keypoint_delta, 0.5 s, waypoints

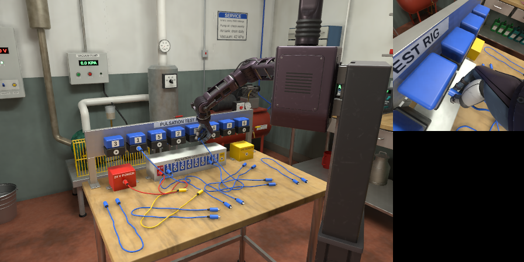R 15 433 1332, -48 87 13, 80 37 47, 6, tips 11 27 105, 18 47 107, 1 44 106, -10 39 102, -25 40 92. Base. Camera 1414, 0 28 96, 100 0 0

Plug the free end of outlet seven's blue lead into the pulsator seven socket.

R493500511504502504494498498t508542475i498474487m504487493r501497498l502499500 B500500500
